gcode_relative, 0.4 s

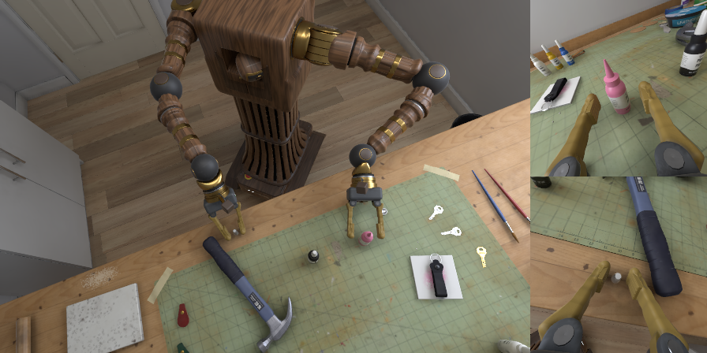R 635 200 18, 48 52 -71, 72 -70 -2, 28. L 501 537 39, 89 37 -27, 38 -93 0, 62. Camera 754 441 861, -33 -25 -91, -41 91 -10

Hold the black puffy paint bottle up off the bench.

T1 G91 G1 X-16.1 Y-2.5 Z58.8 A0.2 B-0.3 C2.3 S32.0
T2 G91 G1 X-18.8 Y-32.2 Z7.7 A-0.2 B0.4 C-2.5 S62.3
